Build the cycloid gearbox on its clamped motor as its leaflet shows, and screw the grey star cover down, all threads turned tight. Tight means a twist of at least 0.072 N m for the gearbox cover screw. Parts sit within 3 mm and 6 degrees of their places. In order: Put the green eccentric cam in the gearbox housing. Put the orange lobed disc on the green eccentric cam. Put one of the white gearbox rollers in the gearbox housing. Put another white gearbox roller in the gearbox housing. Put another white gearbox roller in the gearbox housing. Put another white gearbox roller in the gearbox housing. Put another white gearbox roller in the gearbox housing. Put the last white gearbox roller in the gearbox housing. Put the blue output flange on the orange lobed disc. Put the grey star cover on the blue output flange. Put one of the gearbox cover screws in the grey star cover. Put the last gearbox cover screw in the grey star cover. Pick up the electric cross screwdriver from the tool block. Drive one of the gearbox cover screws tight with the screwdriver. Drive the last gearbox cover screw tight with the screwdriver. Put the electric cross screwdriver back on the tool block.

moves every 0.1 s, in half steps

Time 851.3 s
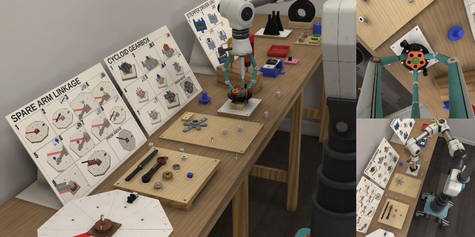C526 R548677659500600500502500600048t500469699i527516699m475514699e618596711

Rt500499500i500500501m500500501
Ri501500500m499500500
Rt500498500i501501500m499501500
Rt500498500i501501499m499501499
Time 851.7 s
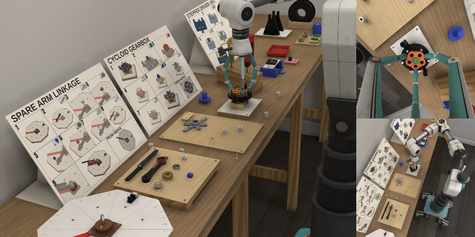C526 R548677659500600500502500600053t500467699i529517699m473516700e618596711

Rt500497500i502501500m498501500
Rt500496500i504502500m495503500
hold
Ri502501500m496502500
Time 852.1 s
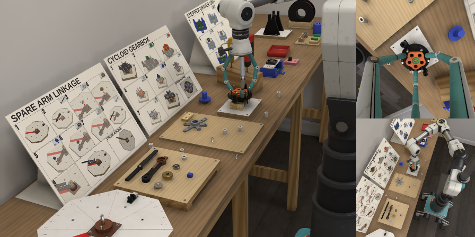C526 R548677659500600500502500600062t500462699i533519699m468519700e618596711

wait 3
R500496498
R500490498
R500484498
R500478498
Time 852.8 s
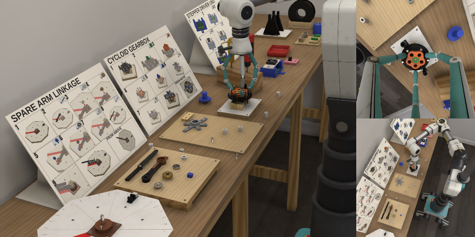C526 R548676659500600500502500600062t500462699i533519699m467519700e618596711

R502478496
hold
hold
R500496498
hold
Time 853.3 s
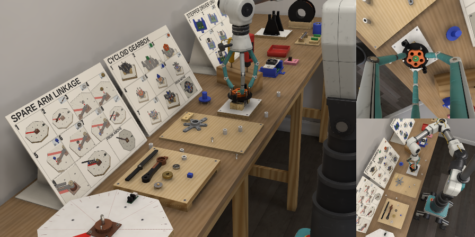C526 R548674659500600500502500600062t500462699i533519699m467519700e618595711

hold
R502476496500502500500t500502500i498499500m503499500
R507456491500506500500t500508500i493496500m508496500
R527448470500514500500t500511500i490494500m511494500
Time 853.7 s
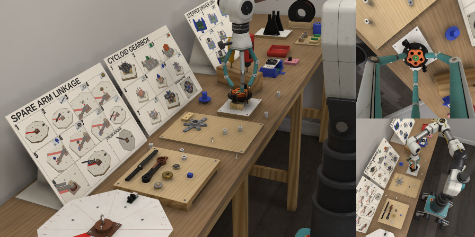C526 R548671659500600500503500600057t500465699i531518699m470518700e619594711

R550458448500524500500t500511500i490494500m511494500
R574484424500532500500t500506500i495497500m501499499
R587514413500538500500t500504499i494497498m506496498
R583544418500540500500t500501500i499499500m502498500
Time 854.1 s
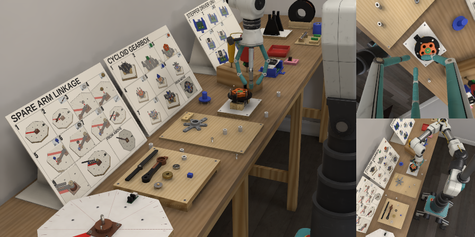C526 R558668649500600500519500598036t500476699i521512699m478513699e620593712

R568566431500538498500t500504501i497498501e498530498
R546574452500532498500t500503501i498499501m501499501e496532498
R529572468500526500500t500502499i497498499m504498499
R516562481500518500500t500508498i489494497m512494497
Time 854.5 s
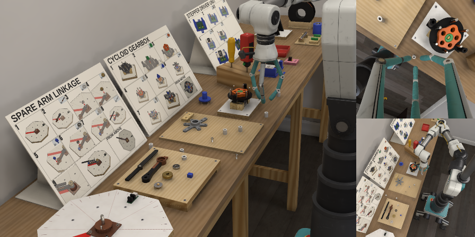C526 R567679640500600500537500593028t500479699i518510699m482510699e618599711

R509546489500512500500t500500501i500500501m500500501
R504528494t500499501i502501501m497502501
hold
hold
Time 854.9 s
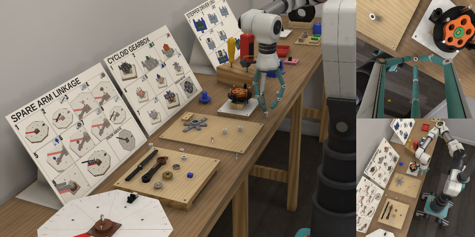C526 R568685639500600500542500591027t500480699i517510699m483510699e618602711

hold
hold
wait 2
R500508498
R500520498
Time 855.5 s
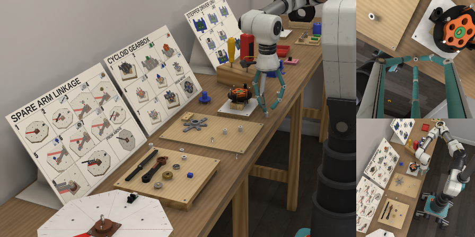C526 R568686639500600500542500591028t500480699i518510699m482510699e618602711

R500526498
R502524498
R502516498
hold
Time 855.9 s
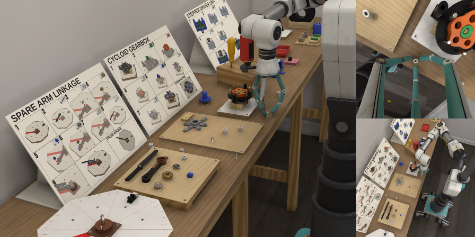C526 R568690639500600500542500591028t500480699i518510699m482510699e618604710

hold
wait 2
Rt500505500i496498500m504498500
hold
Rt500505500i496498500m504498500
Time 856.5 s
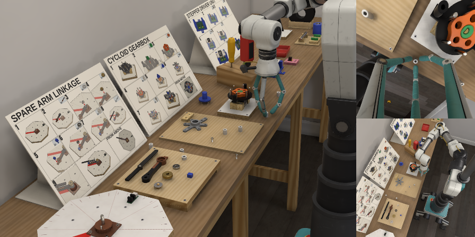C526 R568690639500600500542500591021t500484699i515509699m485509699e618604710

Rt500505500i496498500m504498500
Rt500505500i496498500m504498500
Rt500505500i496498500m504497500
Rt500505500i496498500m504497500
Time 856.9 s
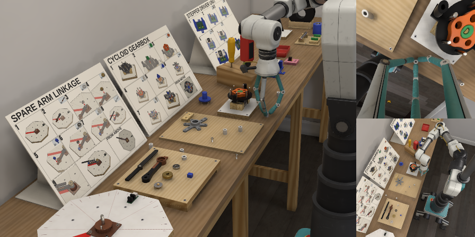C526 R568690639500600500542500591012t500489700i511507699m489507700e618604710

Rt500502499i498498499m502498499
Rt500505498i492495497m508496497
Rt500508496i489493495m511494495
Rt500508497i490494496
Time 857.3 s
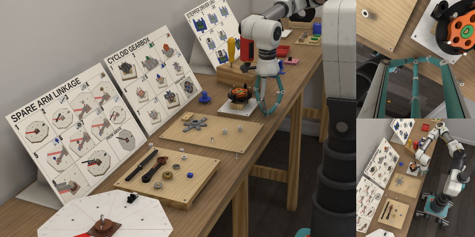C526 R568690639500600500542500591009t500490699i510506699m490506699e618604710

Ri490495496m510494496
Rt500506498
hold
hold
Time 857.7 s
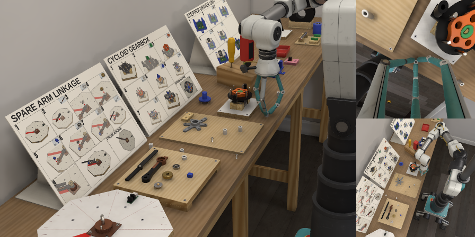C526 R568690639500600500542500591009t500490699i510506699m490506699e618604710

R500474498
R498448498500502500500
R488416505
R479396512e507448507
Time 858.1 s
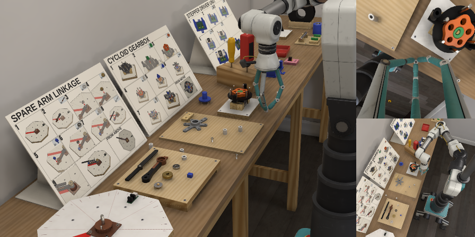C526 R567684640500600500543500590009t500490699i510506699m490506699e618602711

R458392527500502500500
R441400539500504500500
R430428547
R430456547
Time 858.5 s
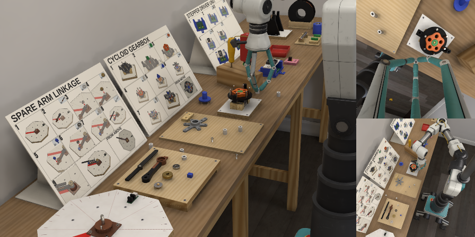C526 R559668645500600500544500590009t500490699i510506699m490506699e617594711

R445486536
R464504523
R481510511
hold
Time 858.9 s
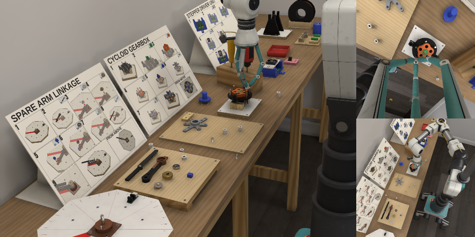C526 R552667651500600500545500590009t500490699i510506699m490506699e616594711

hold
hold
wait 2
R502498496500502500500i490495496m510495496
hold
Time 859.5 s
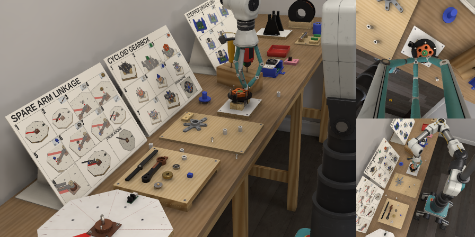C526 R551668651500600500545500589009t500490699i510506699m490506699e616594711

hold
hold
hold
R498502496
R498506494
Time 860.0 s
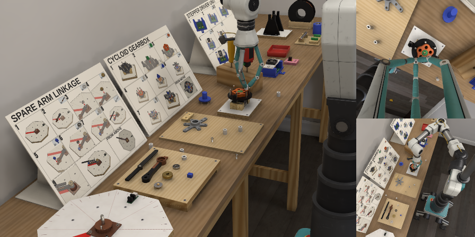C526 R551668651500600500545500589009t500490699i510506699m490506699e616594711

R498510494
R500510496
R500512498
R500512498
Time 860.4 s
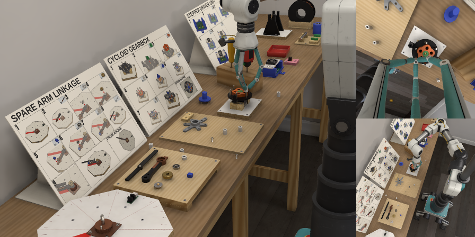C526 R551670650500600500545500589009t500490699i510506699m490506699e615595711

R500512498
R500512496
R500512496
R500512496
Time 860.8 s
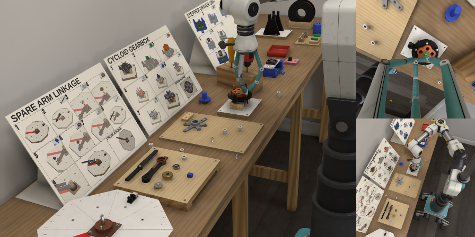C526 R551672650500600500545500589009t500490699i510506699m490506699e615596711

R500512498
R500510498
R500508498
hold
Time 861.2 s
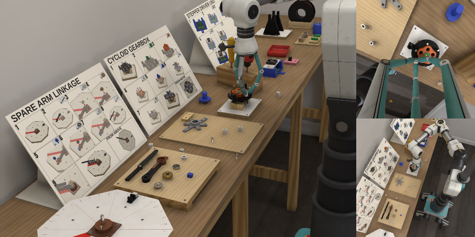C526 R551674650500600500545500589009t500490699i510506699m490506699e615597711

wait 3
Rt500503499i495498498m506498498
Rt500499500i500500501m500500501
Ri501500500m499500500
Rt500498500i501501500m499501500
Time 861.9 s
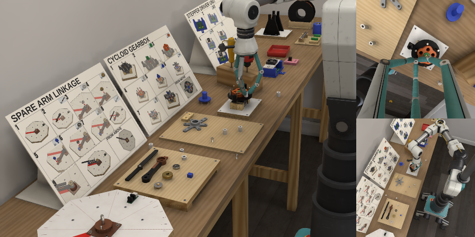C526 R551674650500600500545500589012t500489699i511507700m488507700e615597711

Rt500498500i502501499m498501499
Rt500497500i502501500
Rt500493500i506503500m494503500
Rt500493500m495502500
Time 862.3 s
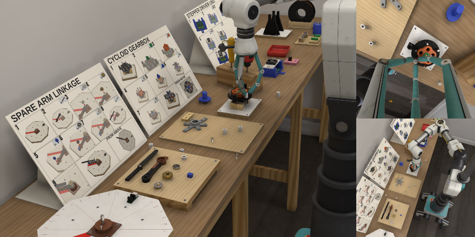C526 R551674650500600500545500589018t500485699i513508699m486508699e615597711

R502498496
hold
hold
hold
R499474492
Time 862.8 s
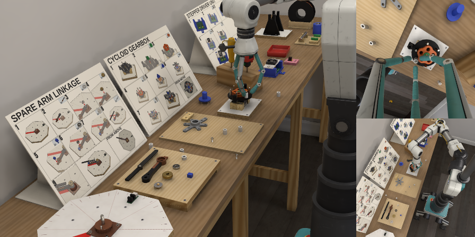C526 R551674650500600500545500589027t500480699i517510699m482510699e615597711

R497454482e490478499
R488450447e454478492
R480464406e411488479
R470486369e371502461
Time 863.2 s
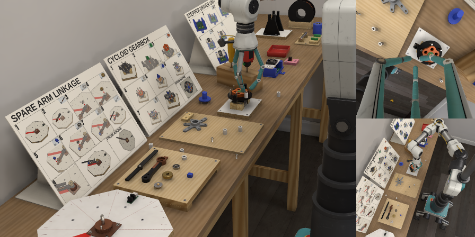C526 R549668644500600500545500589027t500480699i517510699m482510699e608594709

R466504349
R468526349
R471542361
R479556392
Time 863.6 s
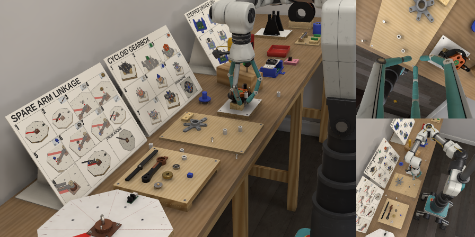C526 R544671620500600500545499589027t500480699i517510699m482510699e583597699

R486564423
R494560455
R498550478
R499530490
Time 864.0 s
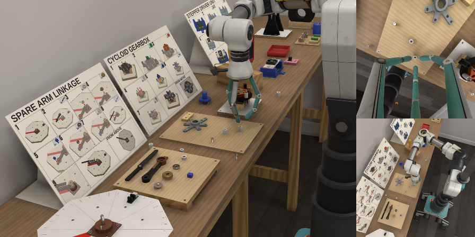C526 R542681611500600500545500589027t500480699i517510699m482510699e575604693

hold
R500504496
hold
hold
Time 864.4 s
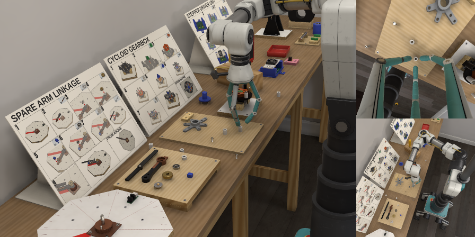C526 R542683610500600500545500589027t500480699i517510699m482510699e575605692

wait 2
R500508498
R500520498
R500526498
R500524498
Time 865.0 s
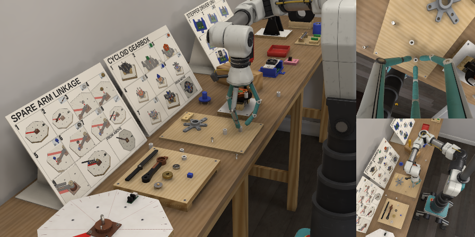C526 R542686610500600500545500589027t500480699i517510699m482510699e575607692

R500516498
hold
hold
hold
